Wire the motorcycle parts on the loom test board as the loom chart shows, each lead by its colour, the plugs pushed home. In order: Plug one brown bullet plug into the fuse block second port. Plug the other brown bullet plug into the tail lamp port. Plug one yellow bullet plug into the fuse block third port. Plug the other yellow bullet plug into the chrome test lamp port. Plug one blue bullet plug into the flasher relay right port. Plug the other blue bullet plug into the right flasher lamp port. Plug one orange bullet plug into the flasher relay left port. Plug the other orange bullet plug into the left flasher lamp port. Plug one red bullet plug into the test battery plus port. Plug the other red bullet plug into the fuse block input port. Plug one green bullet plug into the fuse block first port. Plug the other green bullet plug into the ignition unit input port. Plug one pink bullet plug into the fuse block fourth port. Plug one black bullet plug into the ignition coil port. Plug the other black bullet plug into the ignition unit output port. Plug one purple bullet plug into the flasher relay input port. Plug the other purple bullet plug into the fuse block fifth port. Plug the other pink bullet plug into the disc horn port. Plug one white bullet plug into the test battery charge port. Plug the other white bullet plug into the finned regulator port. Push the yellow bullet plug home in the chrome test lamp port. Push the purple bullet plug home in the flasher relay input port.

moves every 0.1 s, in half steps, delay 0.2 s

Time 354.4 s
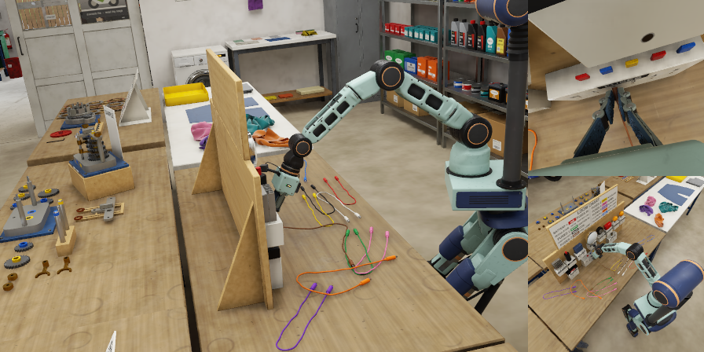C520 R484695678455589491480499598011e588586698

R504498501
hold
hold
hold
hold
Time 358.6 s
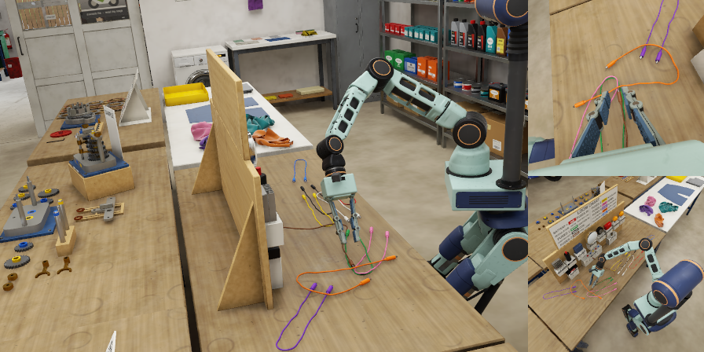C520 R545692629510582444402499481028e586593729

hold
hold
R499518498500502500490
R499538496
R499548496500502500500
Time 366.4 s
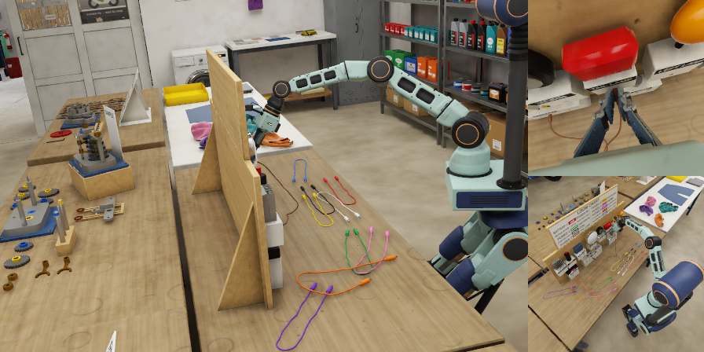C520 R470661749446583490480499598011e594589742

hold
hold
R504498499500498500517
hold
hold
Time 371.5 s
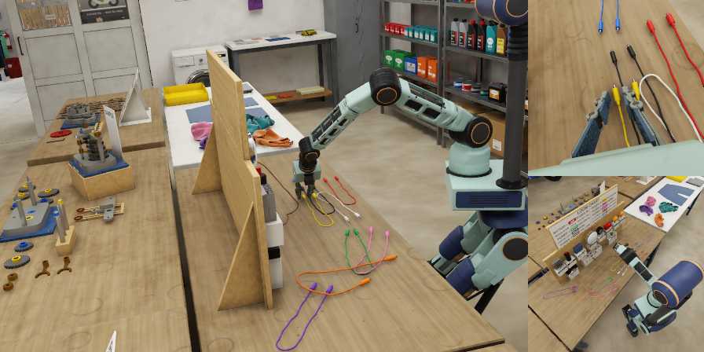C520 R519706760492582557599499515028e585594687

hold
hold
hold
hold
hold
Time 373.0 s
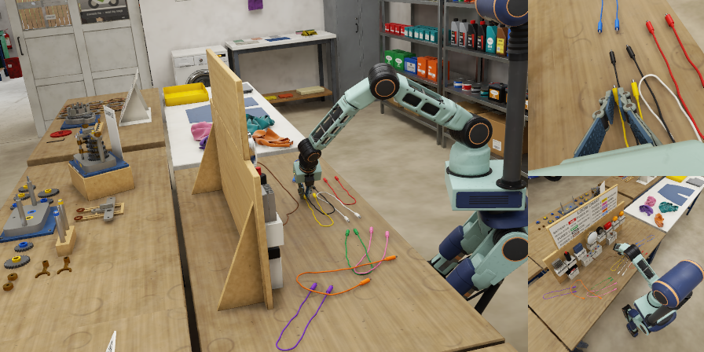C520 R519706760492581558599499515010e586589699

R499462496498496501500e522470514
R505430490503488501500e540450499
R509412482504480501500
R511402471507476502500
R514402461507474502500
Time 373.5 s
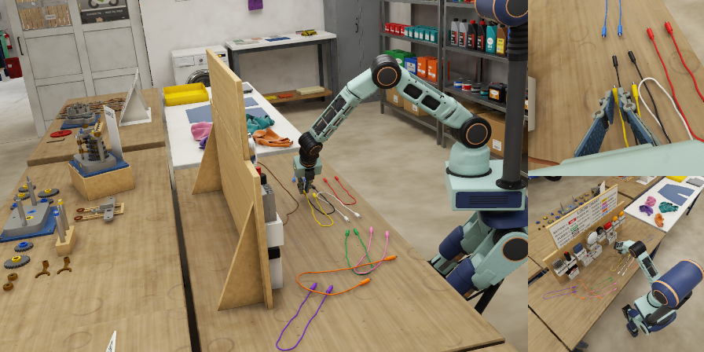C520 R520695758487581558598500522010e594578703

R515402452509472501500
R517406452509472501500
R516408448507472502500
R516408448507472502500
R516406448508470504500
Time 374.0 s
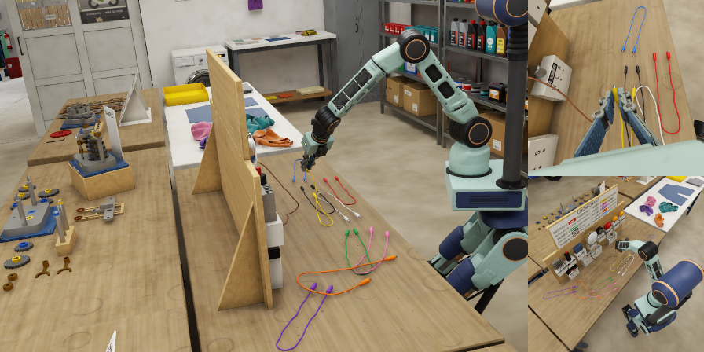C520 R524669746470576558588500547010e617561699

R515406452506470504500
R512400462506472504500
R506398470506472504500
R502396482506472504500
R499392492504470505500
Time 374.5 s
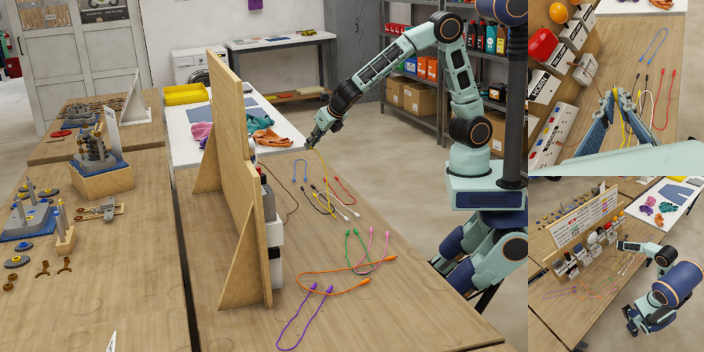C520 R528642734451571551572499570010e642552704

R495392504505470507500
R491394516505472507500
R486396526505470507500
R484398533505470507500
R482400540503470509500
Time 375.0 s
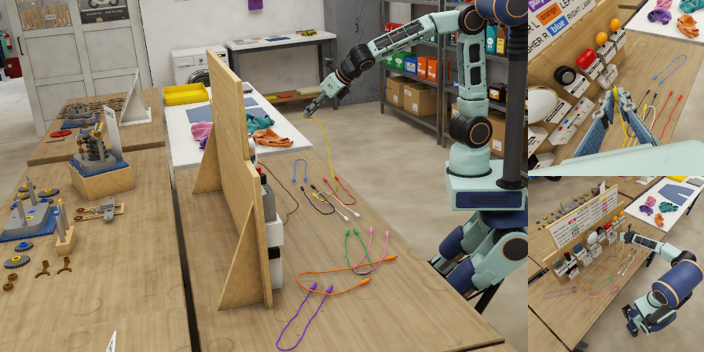C520 R527613734435566538550499587011e660550710

R480404545503472508500
R479402548503470508500
R480406545503470508500
R479404543503470509500
R478406535503472509500
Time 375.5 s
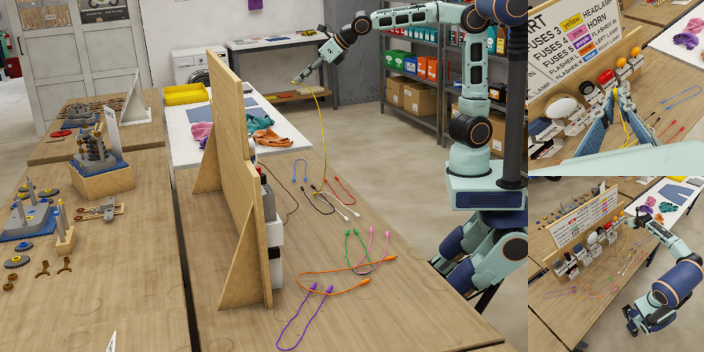C520 R522585746423561519524500597011e660550712

R477414512502476506500
R480432486501482497500
R486472454500484487500
R494508430501482478500
R499534418501480472500
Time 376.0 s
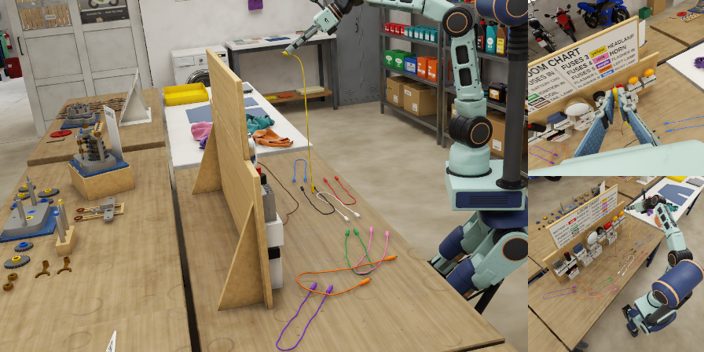C520 R517563749420560502502499600011e645552709

R501544419502480470500
R501546430503482471500
R502540440502484476500
R503530454501488485500
R502520470501494491500
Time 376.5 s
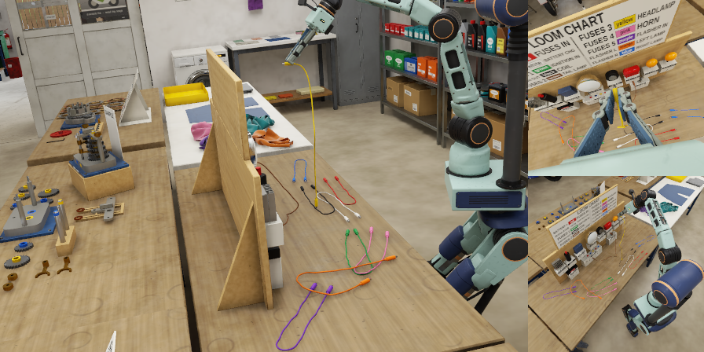C520 R517573729438578492485498599011e634554706

R502510487501498496500
R501504496499498498500
hold
hold
hold
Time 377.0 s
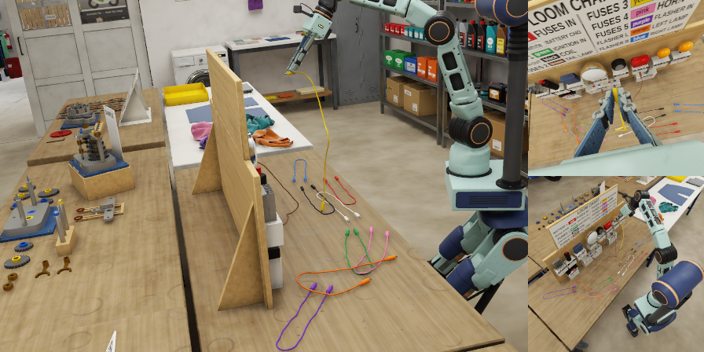C520 R517577723444582489480499598011e633554705

hold
hold
hold
hold
hold
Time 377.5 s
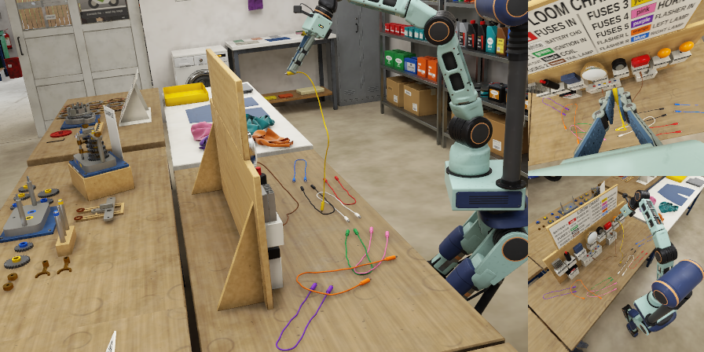C520 R517577723444582489480499598011e633554705

hold
R499500522499500503500
R497500546498500507500
R494504572498500511500
R493508587498500513500
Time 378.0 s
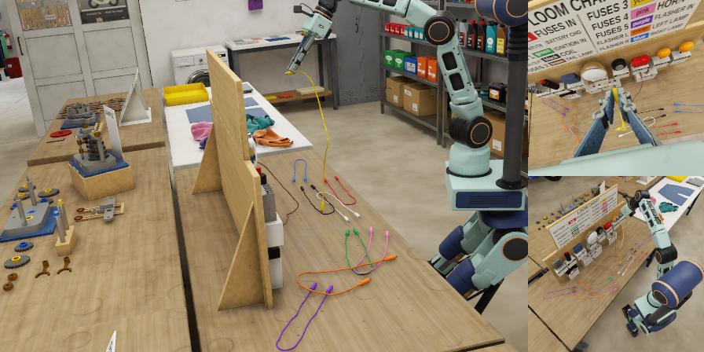C520 R517577726443581489480499598011e633554706

R489528584497500516500
R488548568497502516500
R487572534
R487590500
R486598471
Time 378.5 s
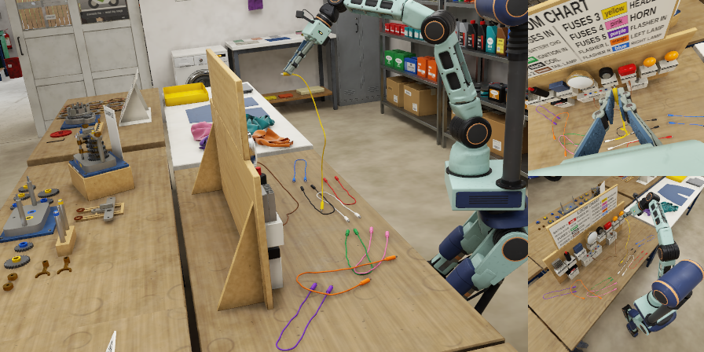C520 R514585746433573486480500598011e634554710

R489598455501500497500
R492596446502500495500
R493594443502500493500
R493592443e491504482
R491592444501500496500
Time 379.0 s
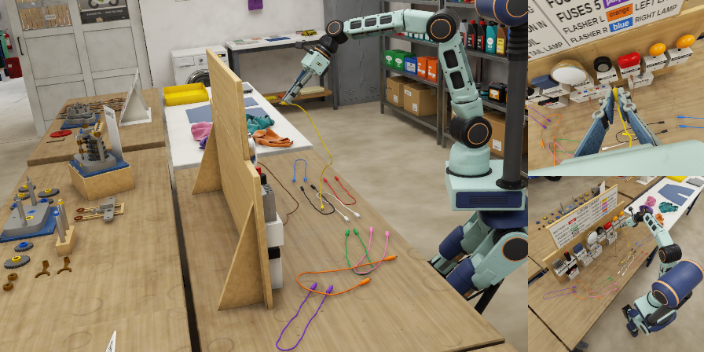C520 R511611736434574487480499598011e636553708

R491590444501500496500
R493592443501500496500
R492594441501500496500
R491590444501500496500
R491592444501500496500
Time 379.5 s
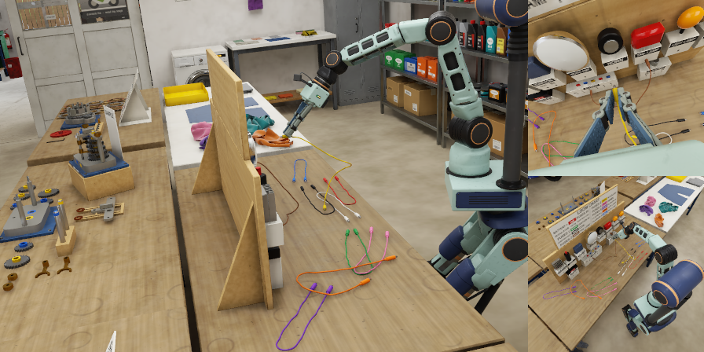C520 R508637721437577488480499598011e631555703

R491590444501500496500
R493590443501500496500
R491592444501500496500
R487592445501500496500e446528479
R481592447e442534480
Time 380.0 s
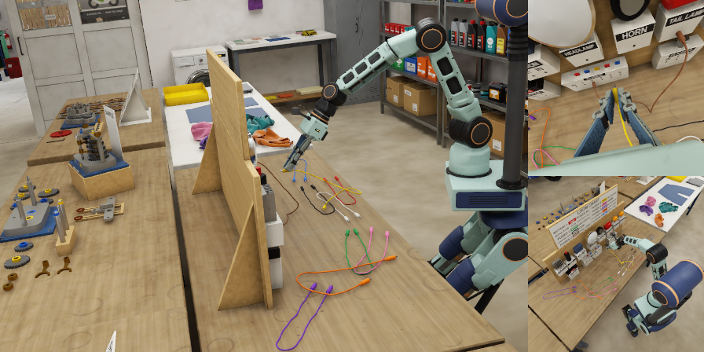C520 R506662705440579488480499598011e619561698

R475590447501498497500e439540483
R471588453501500496500
R464574464
R459560474
R463540485
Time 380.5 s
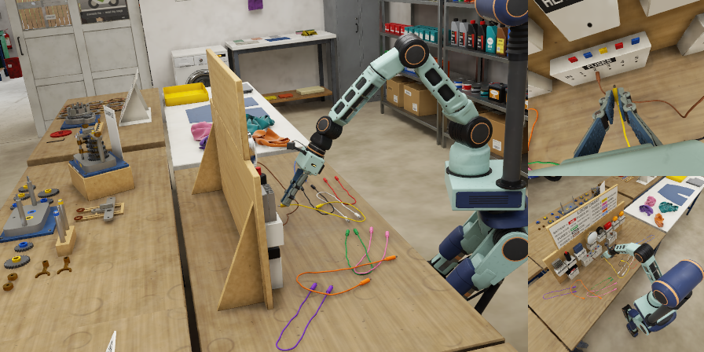C520 R500687691444582489480499598011e602572692

R474522492500498500500
R487508498
hold
hold
hold
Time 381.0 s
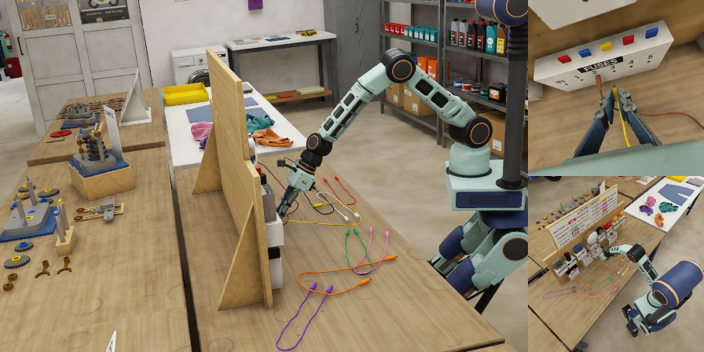C520 R493696688444582489479499598011e596578691

hold
hold
hold
R482500502
R466500501
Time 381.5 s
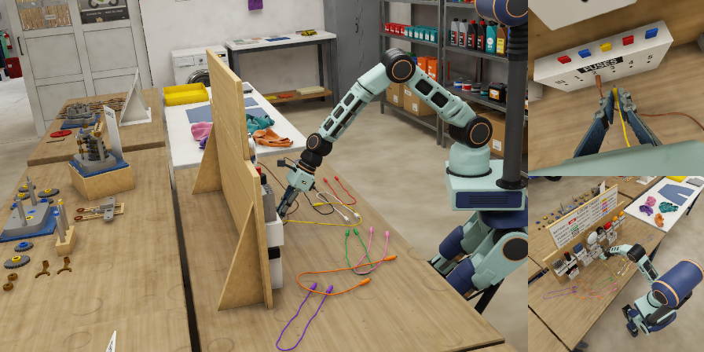C520 R493696688444582489479499598011e596578692

R466500501
R476498498
R480498498
R482500498
R484498497
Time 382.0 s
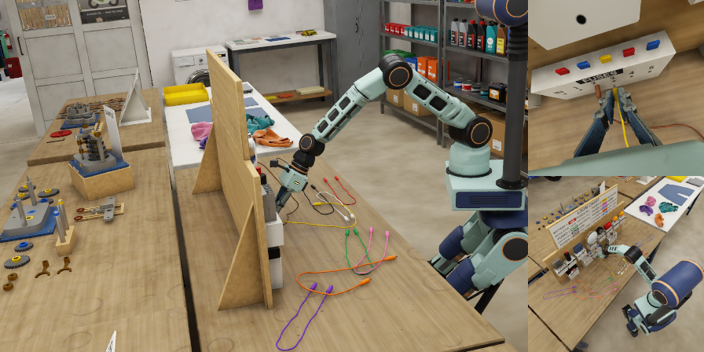C520 R486695688444582489479499598011e593583688

R483498495
R479498495
R476496493
R477496495
R483498495
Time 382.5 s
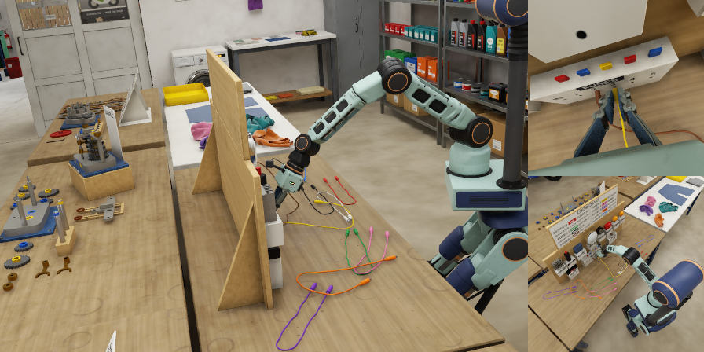C520 R483695688445583489479500598011e591586685

hold
hold
R495498498
R504500499
R506500500
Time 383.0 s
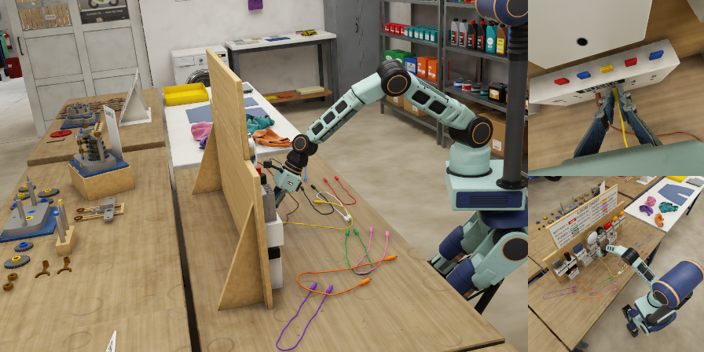C520 R482695688446583489479499598011e591586685

hold
R504500499500500500500
hold
hold
R504498499499500498517
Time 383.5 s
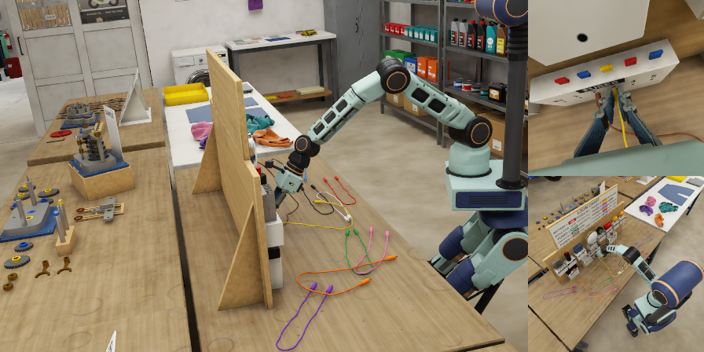C520 R482696688443582489480499598011e592585687

hold
hold
R501502502
R503500501
R514488504
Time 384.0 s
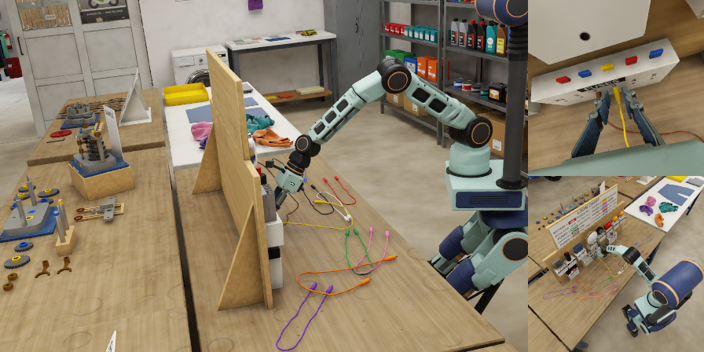C520 R483695687444582489480499598028e592585687

R531476508
R551468524500510500500
R563468541500520500500
R571474556500528500500e553454494
R571482570499532498500e549462489
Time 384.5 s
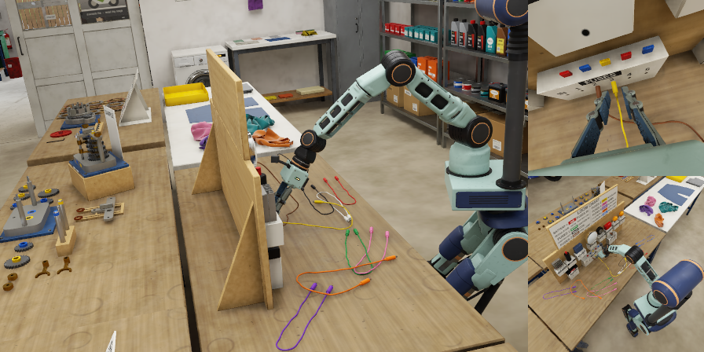C520 R491690691443582492484499599028e600575689

R571490575499534498500
R566496580499536498500
R566500585501538497500
R563502584502536499500
R564504586502536499500
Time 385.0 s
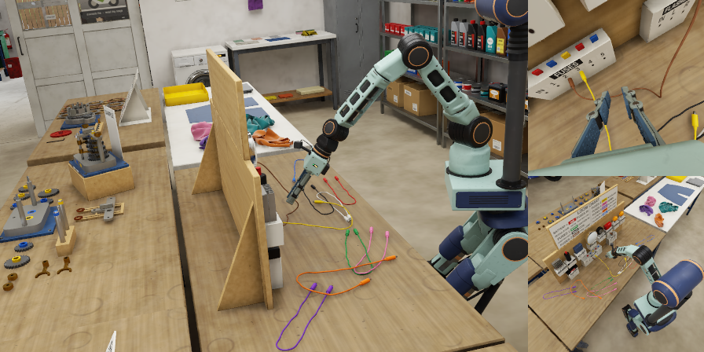C520 R510686711443582509515500599028e611567688

R562506586499536498500
R561508584499536498500
R559512583502536499500
R551516571502530499500
R541520558502524499500
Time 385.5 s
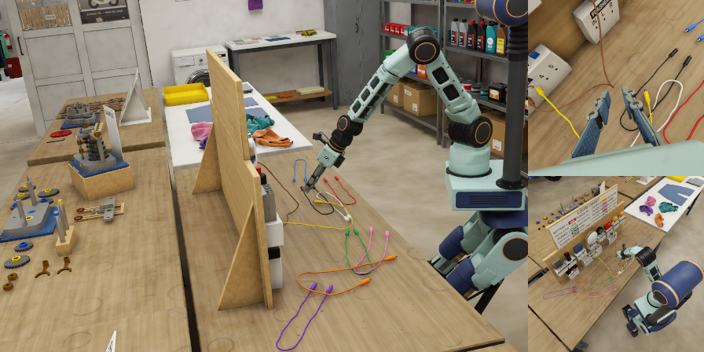C520 R527687734449582527547500588028e615565688

R526524538499514498500
R511524513499504498500
hold
hold
hold
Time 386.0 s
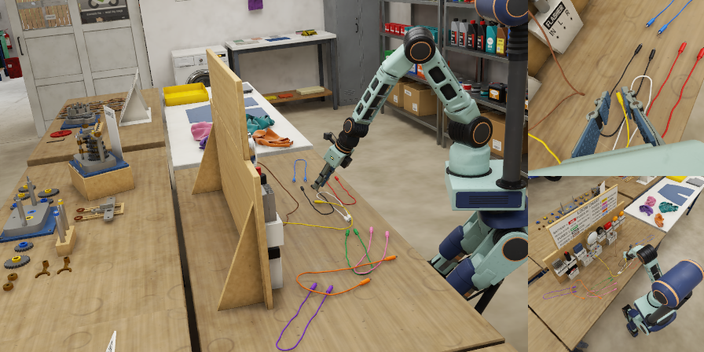C520 R534692745454582534560500580028e613565694

hold
R501518502502496499494
R499530503502490499500
R498536507500486500500
R499540503498482501500
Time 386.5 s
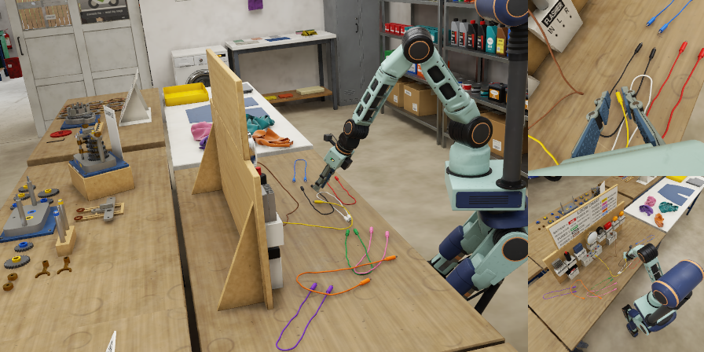C520 R534695745454582534558498582022e611565702

R498542501498484501500
R497538499
R499530498
R500518500
R502510499
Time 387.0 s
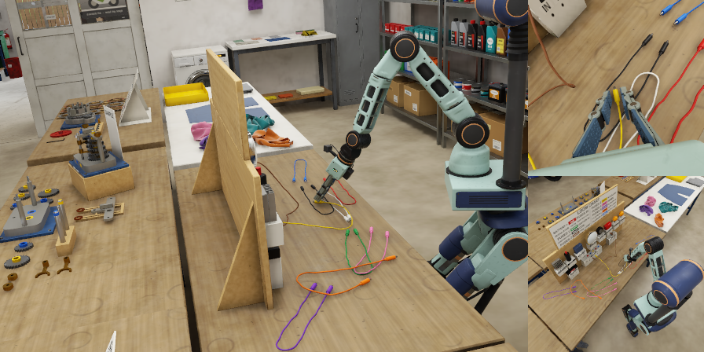C520 R534705745450582528548499588022e606569717

R500504500
R500502500500498500500
hold
R500502500500500500490
R500502500500500500490
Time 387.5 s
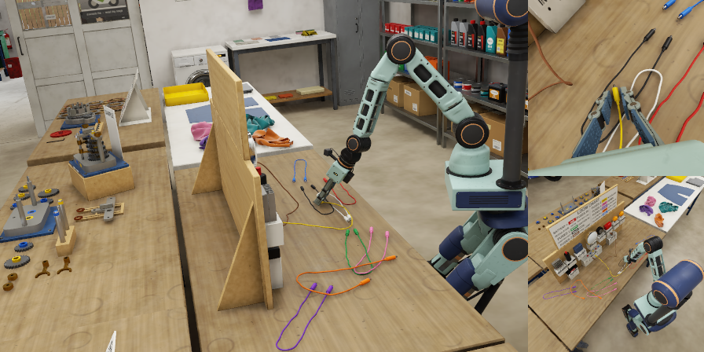C520 R534707745450582528548499588022e605570719

R500502500500500500490
R501500502500500500485
hold
hold
hold
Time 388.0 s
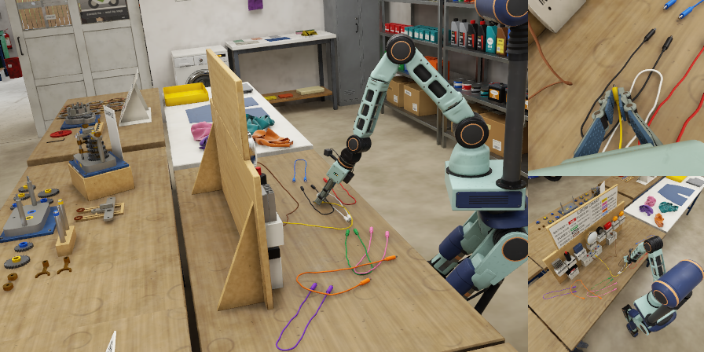C520 R534707745450582528548499588011e605570719

hold
hold
hold
R500480500
R499456498500498500500
R495432491500492500500
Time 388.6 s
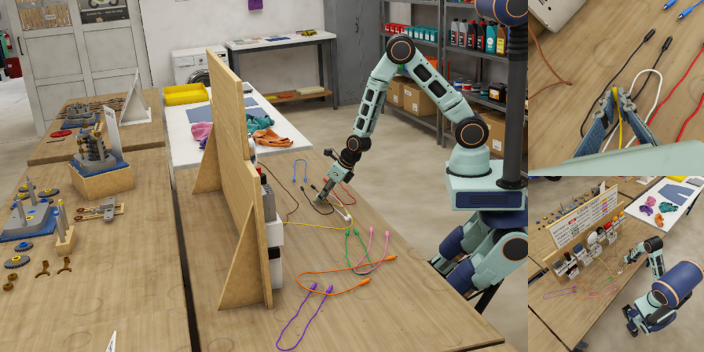C520 R534707745450582528548499588011e606569718

R489418481500482500500
R481414464500478500500
R471416447500476500500
R462426433500474500500
R457432426500474500500
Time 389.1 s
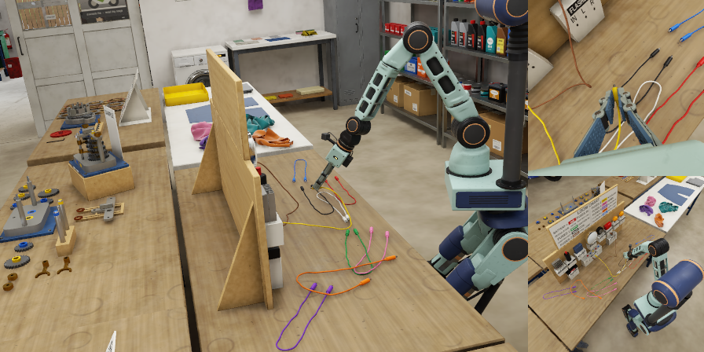C520 R531686739446582521535499594011e621559707

R458438422500474500500
R456444418500474500500
R454448419500474500500e509500471
R452450417500474500500
R449452414501474502500
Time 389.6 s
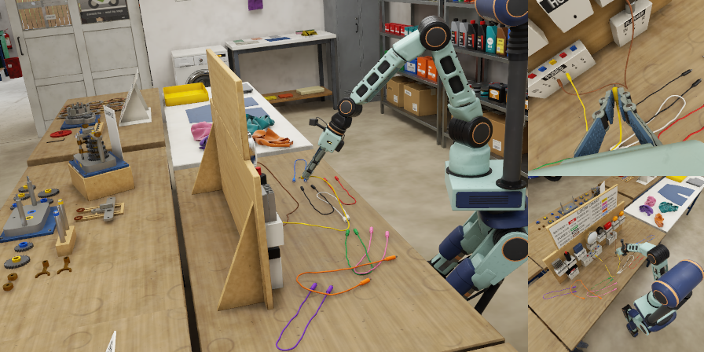C520 R519669718444582507511499599011e627557696

R448456419499474503500
R442464419498474501500
R437476425500476500500
R437498442501482502500
R442516463499488503500
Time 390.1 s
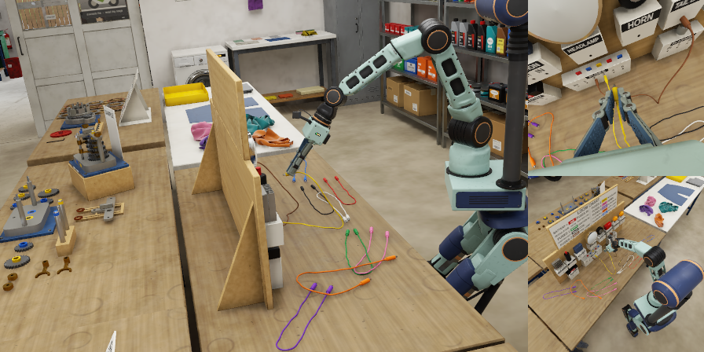C520 R505657696444582493487499599011e621561691

R457524481
R474520492
R489510498
hold
hold
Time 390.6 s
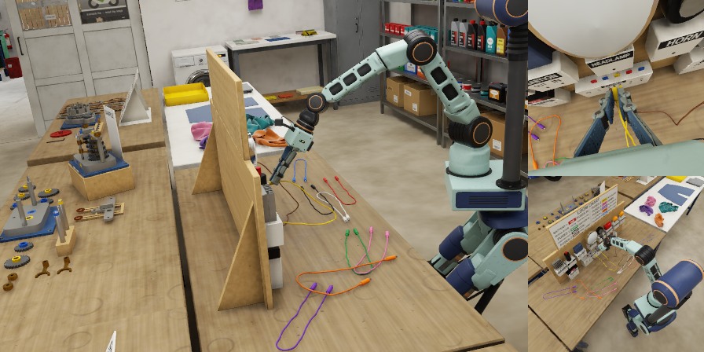C520 R493661688444582489479499598011e612566690

hold
hold
hold
hold
hold
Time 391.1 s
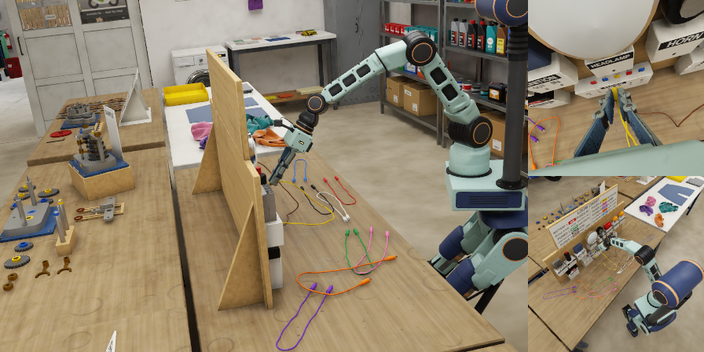C520 R493661688444582489479499598011e612566690

hold
hold
hold
R484500503499500503500
R470500504
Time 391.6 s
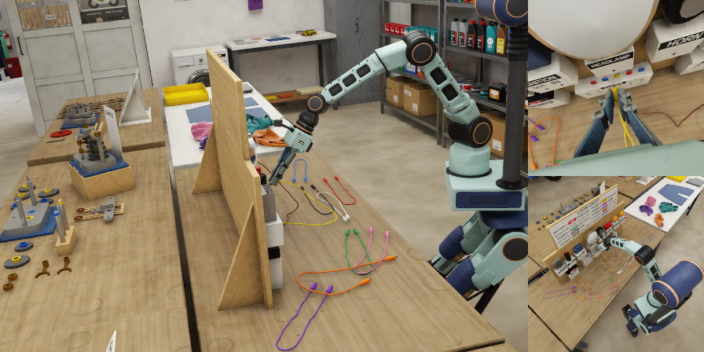C520 R493661688444582489479499598011e612566690

R469502502499498503500
R476500498
R482498498
R484498497
R482498498
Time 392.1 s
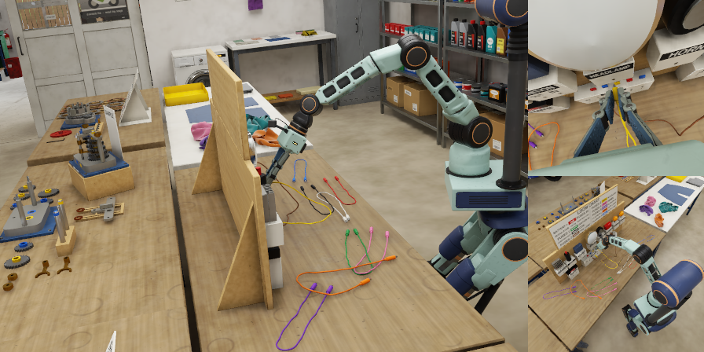C520 R487661688442581488479499598011e607569691

R484500497e488512489
R481498494
R479498495
R481498494
hold
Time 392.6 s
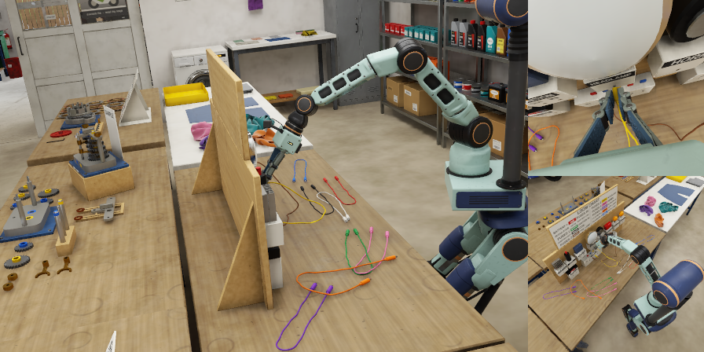C520 R483661688444582488479499598011e604572689

hold
R481498494
R478496493
hold
hold
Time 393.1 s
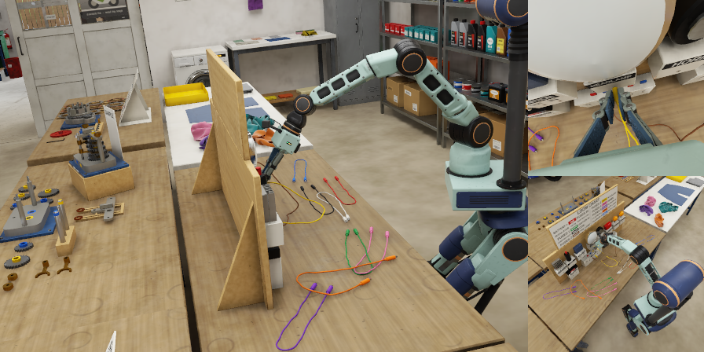C520 R482661688444582488479499598011e603573688

hold
hold
hold
R495496498
R504498499
R506498498
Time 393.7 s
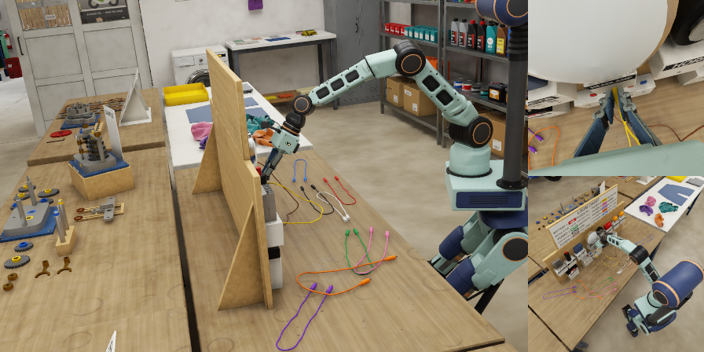C520 R482661688443582488479499598011e604572689

R506496498
hold
hold
R506496498500500500517
hold
hold
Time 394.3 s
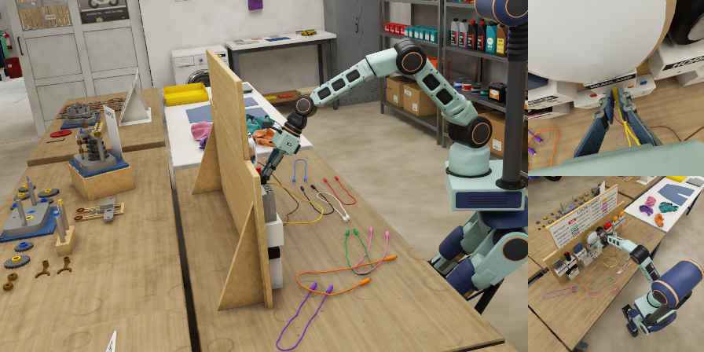C520 R483661688442581488479499598013e605572689

hold
R507494502
R520482503
R536474517500494500500
R549476536500484500500
